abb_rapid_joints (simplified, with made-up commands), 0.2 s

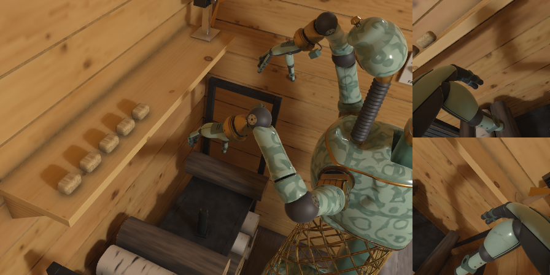R joints 157 5 88 53 115 108 -128, 328 -26 653, 0 0 -100, 100 0 0, 81, tips 13 -10 103, 18 89 104, 3 90 105. L joints 154 58 67 95 101 82 -130, 413 250 553, 15 -19 -97, -97 -21 -10, 69, tips 13 1 105, 18 -81 106, 4 -82 105. Torso joints 588. Camera 158 947 1235, 27 -70 -66, -91 -41 7
T_ROB_R: MoveAbsJ [157.2,5.2,87.7,53.5,114.6,107.8,-128.4], v10, fine, tool0;
T_ROB_R: g_MoveTo 80.6;
T_ROB_R: Set_thumb [12.6,-10.3,103.3];
T_ROB_R: Set_index [17.8,89.0,104.3];
T_ROB_R: Set_middle [3.4,89.6,105.3];
T_ROB_L: MoveAbsJ [154.1,58.5,67.1,94.5,100.8,82.2,-130.2], v10, fine, tool0;
T_ROB_L: g_MoveTo 69.4;
T_ROB_L: Set_thumb [12.9,0.6,105.0];
T_ROB_L: Set_index [17.7,-80.5,105.9];
T_ROB_L: Set_middle [3.5,-82.3,105.2];
Set_torso [587.6];

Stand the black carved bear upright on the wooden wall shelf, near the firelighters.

T_ROB_R: MoveAbsJ [157.2,5.3,87.7,53.7,114.6,107.8,-128.3], v10, fine, tool0;
T_ROB_L: MoveAbsJ [151.4,66.5,63.1,111.3,90.6,72.8,-112.3], v400, fine, tool0;
T_ROB_L: g_MoveTo 71.3;
T_ROB_L: Set_thumb [12.9,2.7,104.1];
T_ROB_L: Set_index [17.7,-81.8,105.0];
T_ROB_L: Set_middle [3.5,-82.0,105.2];
